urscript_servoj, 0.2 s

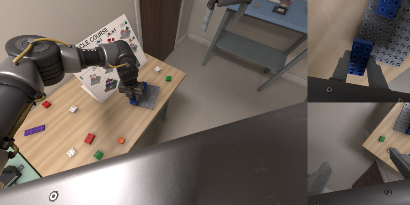R joints 132 43 -123 99 -84 28 139, 508 -378 392, 0 0 -100, 0 100 0, 110. L joints 82 -5 -111 75 -69 -2 -32, 493 -13 59, -1 1 -100, -40 -92 0, 30. Torso joints 867. Camera 113 -18 684, 46 -13 -88, -27 -96 0
servoj([2.3024, 0.7579, -2.1410, 1.7343, -1.4645, 0.4962, 2.4236]) # right
rq_move(0) # right
servoj([1.4319, -0.0904, -1.9290, 1.3149, -1.2086, -0.0405, -0.5620]) # left
rq_move(185) # left
set_torso([0.867])

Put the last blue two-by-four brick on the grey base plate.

servoj([2.3021, 0.7556, -2.1398, 1.7346, -1.4644, 0.4972, 2.4263]) # right
servoj([1.4041, -0.1657, -1.9686, 1.1958, -1.1744, -0.0139, -0.6805]) # left
rq_move(255) # left
